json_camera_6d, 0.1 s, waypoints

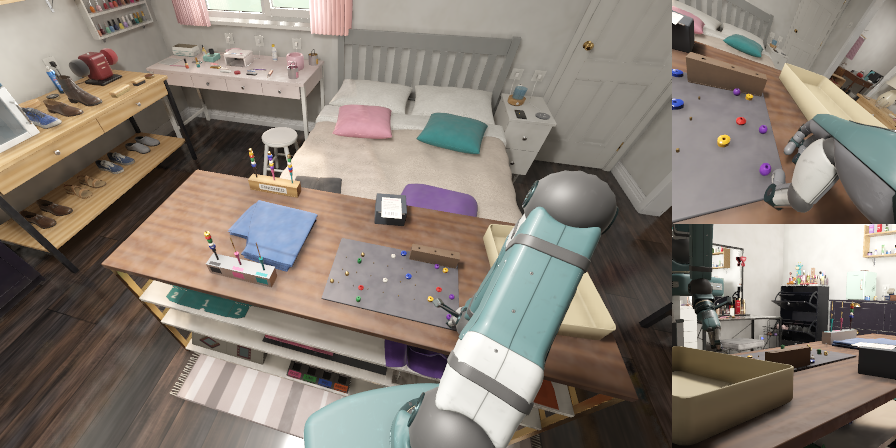R 359 277 880, -15 52 84, 80 -44 41, 15, tips 17 25 106, 17 68 108, 6 43 74. Base. Head -8 47. Camera 1677, 0 -70 -72
{"arm": {"position": [0.359, 0.277, 0.880], "rotation": [-0.585, -0.731, 0.352, 0.798, -0.440, 0.412], "gripper": 0.015, "thumb": [0.017, 0.025, 0.106], "index": [0.017, 0.068, 0.108], "middle": [0.006, 0.043, 0.074]}, "base": [0.000, 0.000, 0.000], "head": [-0.141, 0.813]}

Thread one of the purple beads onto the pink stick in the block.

{"arm": {"position": [0.348, 0.280, 0.893], "rotation": [-0.590, -0.729, 0.347, 0.794, -0.444, 0.415], "gripper": 0.016, "thumb": [0.017, 0.025, 0.106], "index": [0.017, 0.068, 0.107], "middle": [0.007, 0.043, 0.074]}, "base": [0.000, 0.000, 0.000], "head": [-0.141, 0.813]}
